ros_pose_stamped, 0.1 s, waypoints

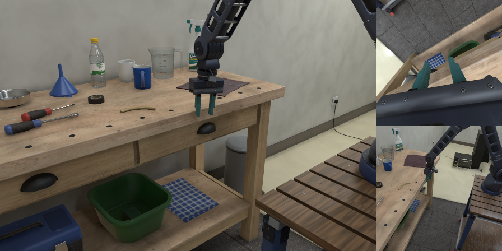R 732 68 635, 1 5 -100, 29 95 5, 40. Camera -74 772 1021, 73 -57 -38, -62 -79 0
pose: {position: {x: 0.7317, y: 0.0685, z: 0.6352}, orientation: {x: 0.148, y: 0.989, z: 0.026, w: 0.003}}
gripper: {position: 0.0400}

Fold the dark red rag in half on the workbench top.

pose: {position: {x: 0.8085, y: -0.0028, z: 0.6971}, orientation: {x: 0.106, y: 0.990, z: 0.053, w: -0.073}}
